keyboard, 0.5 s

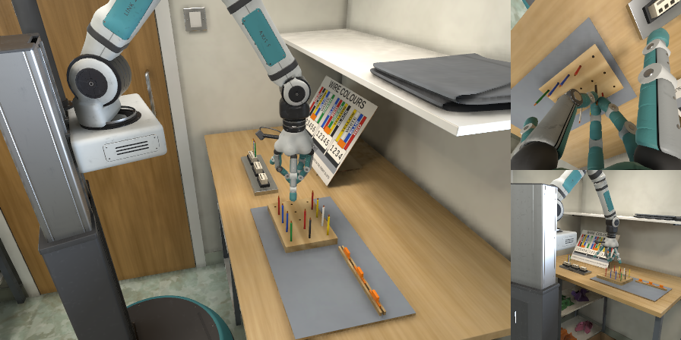R 86 496 857, 0 100 0, 98 0 21, 0, tips 0 -8 146, 103 -33 137, 5 7 147, -4 6 147, -107 -35 134. Base. Camera 630, -2 48 88, 100 4 0

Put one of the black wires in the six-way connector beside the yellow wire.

> a44 r10 w100 q5 thumb 0 -1 1 index -7 2 4 little 9 3 6
